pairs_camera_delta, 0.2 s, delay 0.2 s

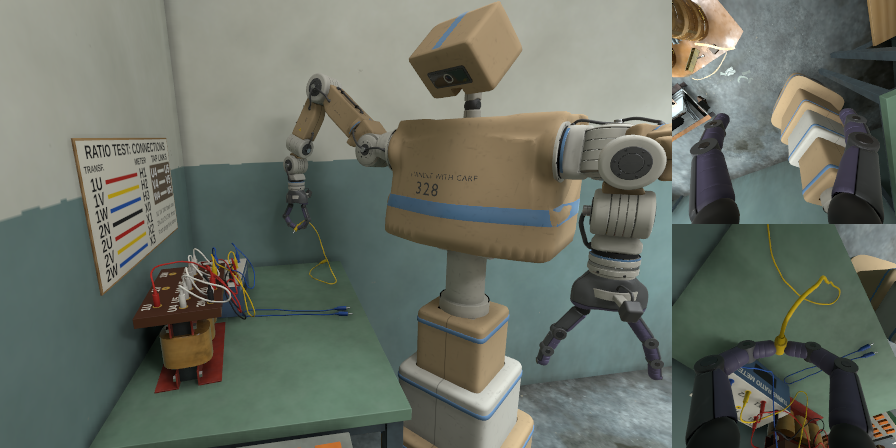R -140 20 1350, 1 98 21, 83 11 -54, 7, tips 0 -16 130, 0 7 131. L 400 213 563, 3 97 24, -96 -4 28, 126, tips 0 75 146, 0 -74 147. Base. Camera 531, -3 -97 -23

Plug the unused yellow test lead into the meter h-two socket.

R: position x=-16 y=-8 z=-21 rotation rx=+2.1 ry=-23.5 rz=-6.3 grip=-7 thumb thumb_x=+0 thumb_y=+10 thumb_z=-6 index index_x=+0 index_y=-13 index_z=-9 | L: position x=+0 y=+0 z=+0 | base forward=+0 left=+0 turn_left=+0.0
